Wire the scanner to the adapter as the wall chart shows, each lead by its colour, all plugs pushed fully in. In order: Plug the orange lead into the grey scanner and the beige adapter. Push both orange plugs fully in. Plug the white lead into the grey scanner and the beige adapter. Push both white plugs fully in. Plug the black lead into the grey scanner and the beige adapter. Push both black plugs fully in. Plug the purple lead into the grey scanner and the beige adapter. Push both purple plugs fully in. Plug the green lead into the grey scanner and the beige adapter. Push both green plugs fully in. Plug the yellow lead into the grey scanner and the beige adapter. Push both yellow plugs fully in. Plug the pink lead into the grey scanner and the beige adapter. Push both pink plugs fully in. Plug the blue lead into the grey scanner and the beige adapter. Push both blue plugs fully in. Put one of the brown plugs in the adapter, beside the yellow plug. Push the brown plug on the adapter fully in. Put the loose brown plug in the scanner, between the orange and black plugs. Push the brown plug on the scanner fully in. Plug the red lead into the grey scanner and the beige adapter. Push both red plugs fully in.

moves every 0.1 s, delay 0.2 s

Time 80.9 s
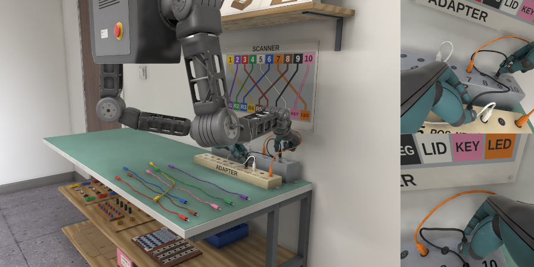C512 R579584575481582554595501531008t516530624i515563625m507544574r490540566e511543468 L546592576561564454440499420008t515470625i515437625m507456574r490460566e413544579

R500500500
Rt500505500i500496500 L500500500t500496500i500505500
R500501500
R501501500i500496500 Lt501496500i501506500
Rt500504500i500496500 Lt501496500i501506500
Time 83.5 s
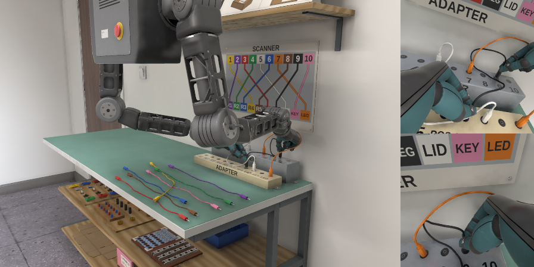C512 R580585575482582555595500531000t516539624i516555626m507545563r490542556e510543468 L546593577562564454440500420000t517463625i516448626m507455563r490457556e412544578

R494513496 L493513497
R494515495 L493514497
R494515495 L493513497t499484495i503515494
R494512496 Lt498488496i502511496m500500501r500500501
R494512496 Lt498491497i501508497m500501503r500501502
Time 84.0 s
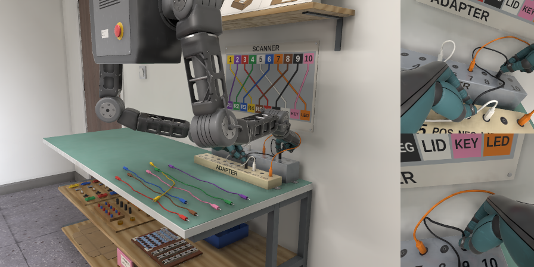C512 R579586575483581556595499531000t517539624i516555626m507545563r490542556e509543467 L545594577563563454440501420000t518463625i517448626m507455563r490457556e412544577

L494511496m500501504r500501503
hold
R494511496t500517493r500501500 L494510496m500500503r500500502
R497506498t499511496i501490496m500500502r500500502 L497505498t497495498i500503498m500500503r500501503
R500501500t498498499i500502499m500498506r500498506 L501500500t497503499i499494500m500500505r500501505
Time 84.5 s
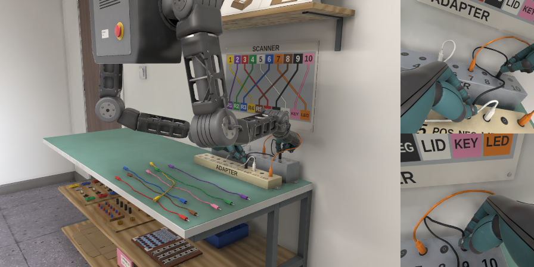C512 R579586575483581556595499531000t517539624i517555626m507545563r490543556e509543467 L545594577563563454440501420000t518464625i517448626m507456567r490458559e412544577

R501500500t498490500i499510500m499499508r500499507 L501499500t497508500i498487500m499500506r500501505
R500500499t498489500i499511500m500500504r500499506 L500499500t498508500i499487500r500500504
R500496497t499491500i499510500m500500502r500499505 L497496501m500500502r500500502
R499492495t500496500i500504500m500500502r500499503 L492493502
R496486489t500499500i499500500 L483487502
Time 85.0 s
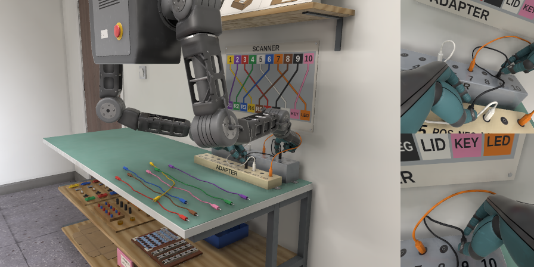C512 R580586574482582554595500531011t515528624i515565625m507544571r490541565e510543468 L545593577561564454440500420011t515472624i516435625m506456574r490459566e412544579

R492480483500499500500m500500502 L474482501e471494509
R486477477499499499500t500501500i500499500m500500502 L466480500502501502500
R482478476497499498500 L464482501505501505500
R480486476492498496500 L465488504510502510500
R479495477487497494500 L468493508514502514500
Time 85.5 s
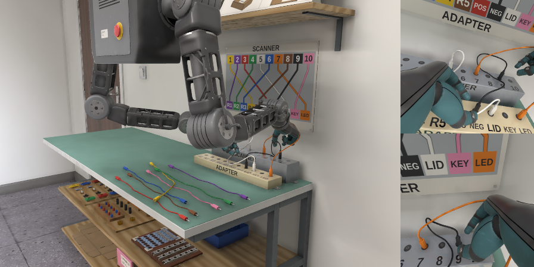C512 R575576566483583553595499532012t515528624i515566625m507544574r490540566e507542460 L532585578559567455440500420013t515473624i515434625m506456574r490460566e401542582

R478502479483497491500 L470497511516503516500
R478507479481496490500 L470500512517503518500
R477510480480496489500 L470501512518503519500
R478510480479496489500e492497491 L472501511519503519500e497498507
R478510480479496490500 L472502511519503519500e499499507
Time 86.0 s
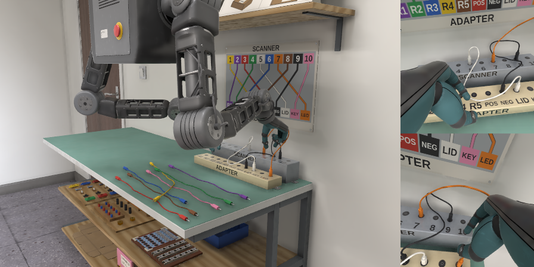C512 R563576551496597524592495538012t515528624i515566625m507544574r490540566e499540451 L512584585533592478435505424013t515473624i516434625m506456574r490460566e389537586

R478510480480496490500 L473502512518503519500
R479511481480496489500 L474504511518503519500
R479513482479496489500 L475506509518503519500
R481514483479496489500 L476507509519502519500
R481514484480496489500 L477507509519502519500
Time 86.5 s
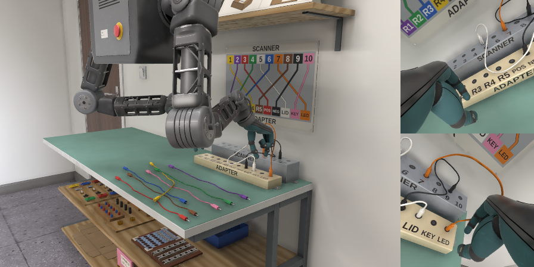C512 R553581540513599490588493547012t515528624i515566625m507544574r490540566e495538447 L498585591502600507430507429013t515473624i516434625m506456574r490460566e389537588

R481515483480496490500 L477508508518503519500
R481515483479496490500 L476508509518503519500e507502502
R482515483479496489500 L476508509518503519500e507502503
R482515484480496489500 L476508510518502519500e506502501
R482515483481497490500 L477509509517502518500e506502500
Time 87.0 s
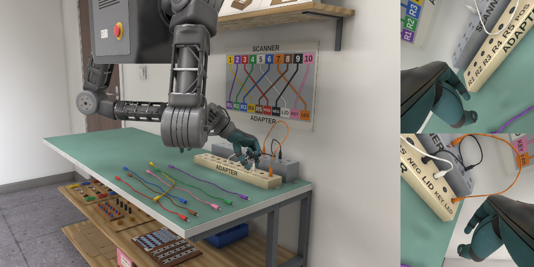C512 R544588530534583457583495556012t515528624i515566625m507544574r490540566e491538447 L483589597470586541425505435013t515473624i516434625m506456574r490460566e392538587

R484514484482497491500 L479508508516502517500
R488510488486498493500 L484506506512502513500
R492506493491499495500 L490504504508501508500
R496504497496499498500 L495502502504501504500
hold
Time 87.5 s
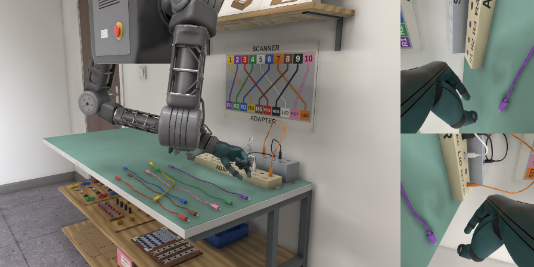C512 R536594522550560437579500562012t515528624i515566625m507544574r490540566e489539449 L472592602451560563422500438013t515473624i516434625m506456574r490460566e394539588

hold
hold
hold
hold
hold
